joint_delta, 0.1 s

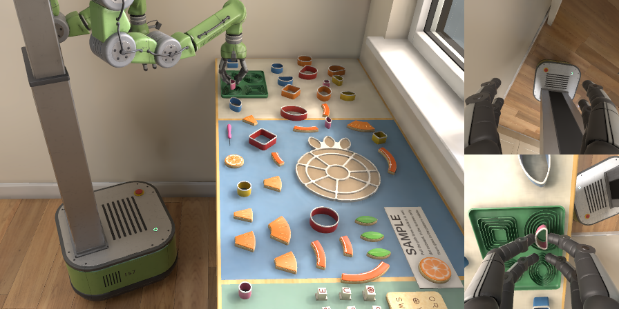R joints -16 -5 64 47 130 135 -11, 513 -69 47, -1 0 -100, -92 40 1, 16, tips 18 -16 146, 18 16 147, -18 13 145, -18 -13 146. L joints -4 -67 61 118 120 148 -139, 240 186 67, 0 0 -100, 11 -99 0, 126, tips 18 74 147, 18 -74 147, -18 -74 147, -18 74 147. Torso joints 685. Base. Camera -145 -1445 825, 35 72 -60, 91 -42 2

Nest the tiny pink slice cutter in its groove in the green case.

R499501482508512482513485t500502499i500497499m500500500r500500500
